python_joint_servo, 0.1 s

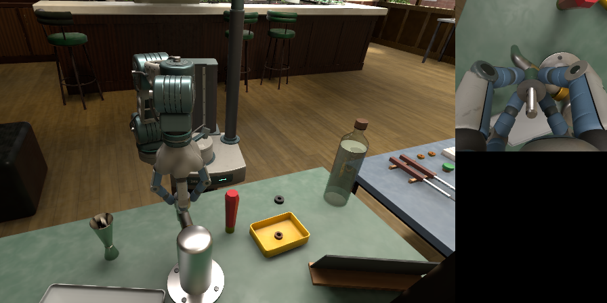R joints 78 -97 21 68 25 91 -9, 488 -62 1101, 0 1 -100, 100 5 0, 32, tips 0 -25 157, 26 0 157, 0 26 158, -25 0 158. Torso joints 579. Base. Camera 987 -54 1556, -82 16 -55, 17 98 4
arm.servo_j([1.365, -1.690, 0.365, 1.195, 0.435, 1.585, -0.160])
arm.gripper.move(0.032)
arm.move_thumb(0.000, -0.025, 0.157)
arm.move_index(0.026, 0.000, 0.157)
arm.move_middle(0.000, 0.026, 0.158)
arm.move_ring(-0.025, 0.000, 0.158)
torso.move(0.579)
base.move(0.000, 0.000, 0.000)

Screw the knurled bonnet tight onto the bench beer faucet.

arm.servo_j([1.314, -1.681, 0.361, 1.200, 0.666, 1.581, 0.138])
arm.gripper.move(0.017)
arm.move_thumb(0.000, -0.010, 0.150)
arm.move_index(0.005, 0.000, 0.148)
arm.move_middle(0.000, 0.003, 0.147)
arm.move_ring(-0.003, 0.000, 0.147)
